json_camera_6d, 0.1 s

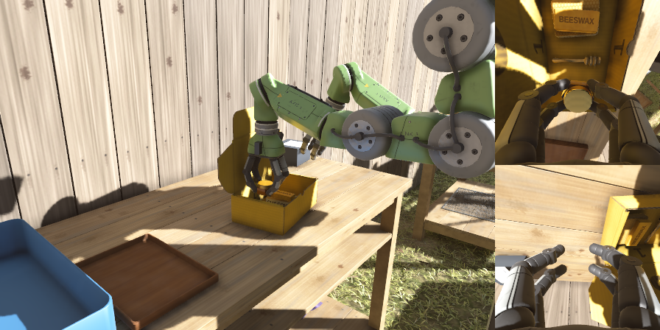R 207 -45 1203, -32 82 48, -53 27 -81, 36, tips 18 -26 146, 18 26 146, -18 26 146, -18 -26 146. L 48 59 1010, 0 95 32, 85 16 -49, 23, tips 19 21 146, 18 -19 146, -18 -21 146, -18 21 146. Base. Camera 480, 0 -95 -32
{"right": {"position": [0.207, -0.045, 1.203], "rotation": [0.789, 0.507, -0.347, -0.526, 0.266, -0.808], "gripper": 0.036, "thumb": [0.018, -0.026, 0.146], "index": [0.018, 0.026, 0.146], "middle": [-0.018, 0.026, 0.146], "ring": [-0.018, -0.026, 0.146]}, "left": {"position": [0.048, 0.059, 1.010], "rotation": [0.521, -0.270, 0.810, 0.854, 0.165, -0.494], "gripper": 0.023, "thumb": [0.019, 0.021, 0.146], "index": [0.018, -0.019, 0.146], "middle": [-0.018, -0.021, 0.146], "ring": [-0.018, 0.021, 0.146]}, "base": [0.000, 0.000, 0.000]}

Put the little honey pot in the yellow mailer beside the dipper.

{"right": {"position": [0.207, -0.045, 1.203], "rotation": [0.789, 0.507, -0.347, -0.526, 0.266, -0.807], "gripper": 0.037, "thumb": [0.018, -0.026, 0.146], "index": [0.018, 0.026, 0.147], "middle": [-0.018, 0.025, 0.146], "ring": [-0.018, -0.026, 0.146]}, "left": {"position": [0.048, 0.094, 1.022], "rotation": [0.521, -0.271, 0.809, 0.854, 0.166, -0.494], "gripper": 0.008, "thumb": [0.019, 0.006, 0.140], "index": [0.018, 0.002, 0.137], "middle": [-0.018, 0.002, 0.137], "ring": [-0.018, -0.002, 0.137]}, "base": [0.000, 0.000, 0.000]}
